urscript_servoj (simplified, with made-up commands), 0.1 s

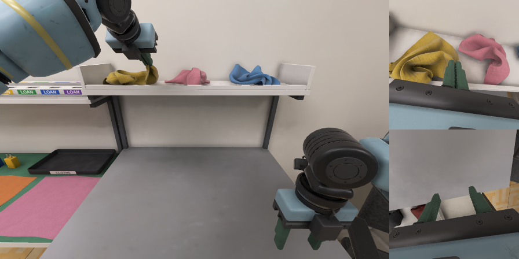R joints 139 50 -94 121 100 -91 71, 452 -208 203, 0 0 -100, -1 -100 0, 60. L joints 149 14 -74 49 66 -71 29, 786 145 532, 83 -9 -55, -11 -99 0, 2. Torso joints 256. Base. Head 0 25. Camera 251 0 548, 91 0 -42, 0 -100 0
right: servoj([2.4235, 0.8740, -1.6412, 2.1045, 1.7442, -1.5826, 1.2318])
right: rq_move(115)
left: servoj([2.6050, 0.2478, -1.2943, 0.8487, 1.1478, -1.2407, 0.5126])
left: rq_move(250)
set_torso([0.256])
set_base([0.000, 0.000, 0.0000])
set_head([0.0016, 0.4347])

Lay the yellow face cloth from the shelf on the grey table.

left: servoj([2.6171, 0.2684, -1.2870, 0.8904, 1.1498, -1.2699, 0.5284])
left: rq_move(253)
